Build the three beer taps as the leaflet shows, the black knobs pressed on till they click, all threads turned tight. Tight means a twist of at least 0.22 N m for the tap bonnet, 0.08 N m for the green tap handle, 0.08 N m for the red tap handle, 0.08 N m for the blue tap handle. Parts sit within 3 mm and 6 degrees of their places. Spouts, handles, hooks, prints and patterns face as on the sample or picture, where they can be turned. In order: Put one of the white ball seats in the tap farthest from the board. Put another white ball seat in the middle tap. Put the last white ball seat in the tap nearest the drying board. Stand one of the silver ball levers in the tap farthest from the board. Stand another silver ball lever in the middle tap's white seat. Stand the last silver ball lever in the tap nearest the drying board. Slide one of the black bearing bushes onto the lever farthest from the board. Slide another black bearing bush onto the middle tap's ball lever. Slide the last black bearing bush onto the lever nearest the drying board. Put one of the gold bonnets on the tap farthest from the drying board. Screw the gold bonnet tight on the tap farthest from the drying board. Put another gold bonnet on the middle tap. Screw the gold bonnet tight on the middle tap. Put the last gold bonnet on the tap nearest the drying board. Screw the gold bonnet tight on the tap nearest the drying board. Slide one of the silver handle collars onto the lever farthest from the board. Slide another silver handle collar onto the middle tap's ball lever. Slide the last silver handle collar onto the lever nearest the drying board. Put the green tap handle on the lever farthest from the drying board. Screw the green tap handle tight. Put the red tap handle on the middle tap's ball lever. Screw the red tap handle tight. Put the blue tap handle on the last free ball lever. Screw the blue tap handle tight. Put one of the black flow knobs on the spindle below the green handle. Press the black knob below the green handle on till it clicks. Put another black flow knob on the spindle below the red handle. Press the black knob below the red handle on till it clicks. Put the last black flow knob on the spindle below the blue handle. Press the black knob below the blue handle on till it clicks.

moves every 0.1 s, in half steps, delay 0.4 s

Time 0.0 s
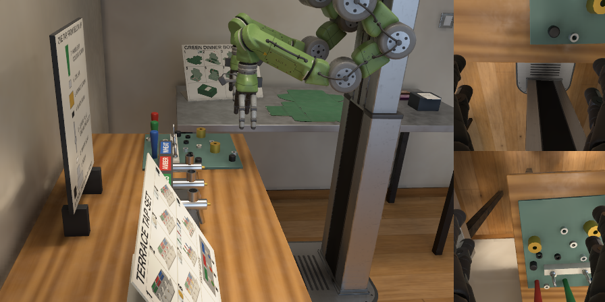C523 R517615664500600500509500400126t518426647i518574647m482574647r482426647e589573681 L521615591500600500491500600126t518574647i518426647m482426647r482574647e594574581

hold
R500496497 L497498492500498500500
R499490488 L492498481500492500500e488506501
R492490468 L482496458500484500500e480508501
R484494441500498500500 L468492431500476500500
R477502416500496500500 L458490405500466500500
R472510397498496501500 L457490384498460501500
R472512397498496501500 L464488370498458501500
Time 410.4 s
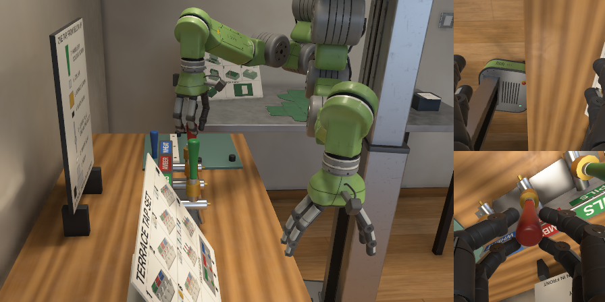C523 R483599521500600500480500402019t519483647i518518647m482518646r482482647e535555575 L552615416500600500400500493126t518574647i518426647m482426647r482574647e563578488

R501498502500394500500e499500498
R502498503500394500500e499500498
R504498502500394500500e499500498
R504498502500394500500e499502498
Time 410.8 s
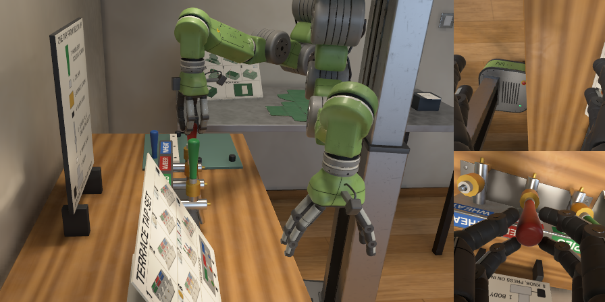C523 R483599521500600500556500417019t519483647i518518647m482518646r482482647e535553575 L552615416500600500400500493126t518574647i518426647m482426647r482574647e563578488

R501498502500396500500e499504498 Le500498497
R501498502498396501500
R502498503500394500500e500498500 Le499498498
R502498503500394500500e499502498
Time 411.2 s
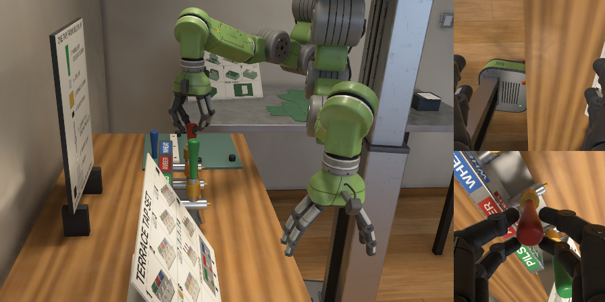C523 R483599521500600501599500483019t519483647i518518647m482518646r482482647e535554575 L552615416500600500400500493126t518574647i518426647m482426647r482574647e563578488

R503500500500394500500e499500498
R504498502500394500500e499498498
R502498503500394500500e499504498 Le500498497
R502498503500396500500
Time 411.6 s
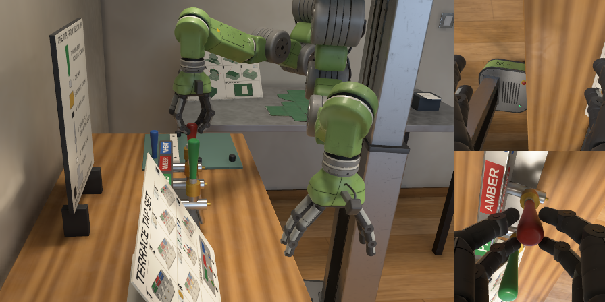C523 R483599521500600501581500559019t519483647i518518647m482518646r482482647e535554575 L552615416500600500400500493126t518574647i518426647m482426647r482574647e563578489

R502498503499396498500
R501498502499394498500
R501500502498394501500
R504500502498394501500
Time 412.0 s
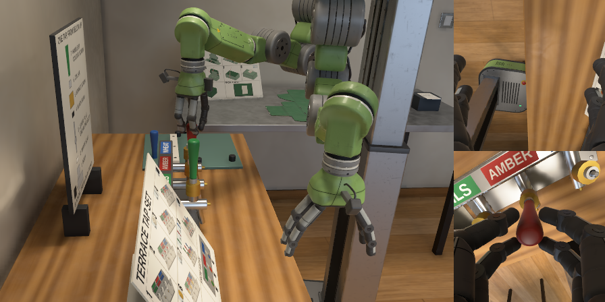C523 R483599521500600501503499600019t519483647i518518647m482518646r482482647e535553575 L552615416500600500400500493126t518574647i518426647m482426647r482574647e563577489

R504498502500402500500
R502498503500440500500e498492497 Le499510496
R502500503500480500500
hold
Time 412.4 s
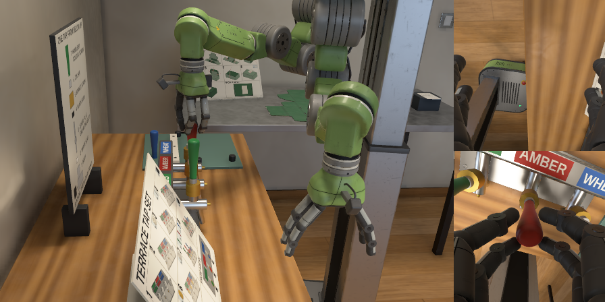C523 R483599521500600500438500578019t519483647i518518647m482518646r482482647e536549576 L552615416500600500400500493126t518574647i518426647m482426647r482574647e563577489

hold
R501498502t500503500i500497500m500497500r500503500e498506497
Rt500505500i500495500m500495500r500505500e498510497
Rt500505500r500505500
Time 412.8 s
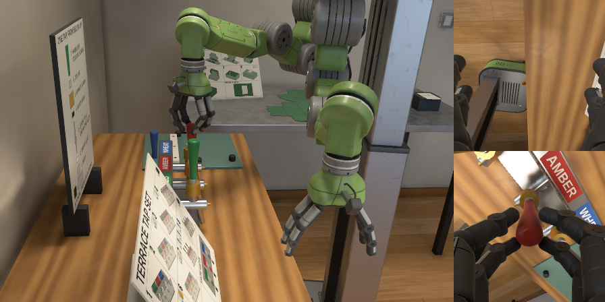C523 R483599521500600500413500550019t519483647i518518647m482518646r482482647e536548576 L552615416500600500400500493126t518574647i518426647m482426647r482574647e563579488

R502496503500508500500t500505500i500495500m500495500r500505500
R502498503500546500500t500505500i500495500m500495500r500505500
R502500503500586500500t500505500i500495500m500495500r500506500
R502500503500602500500t500503500i500495500m500498500r500501500
